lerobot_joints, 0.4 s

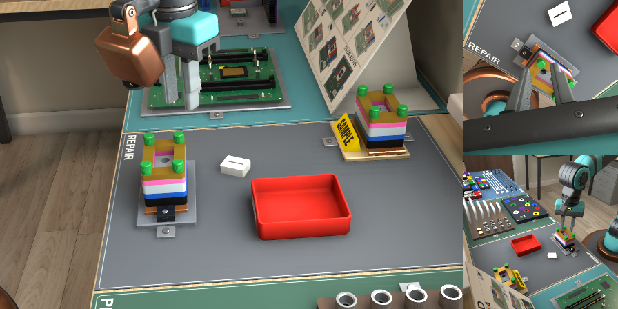R joints -35 -2 110 0 72 140, 522 317 134, 1 0 -100, 96 -26 1, 27. Camera 851 -328 506, -31 78 -55, 94 35 -3
{"j1.pos": -34.6, "j2.pos": -2.4, "j3.pos": 110.4, "j4.pos": -0.2, "j5.pos": 71.7, "j6.pos": 139.9, "grip.pos": 25}

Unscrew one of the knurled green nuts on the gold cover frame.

{"j1.pos": -34.3, "j2.pos": -2.9, "j3.pos": 112.2, "j4.pos": -0.3, "j5.pos": 70.4, "j6.pos": 152.6, "grip.pos": 25}
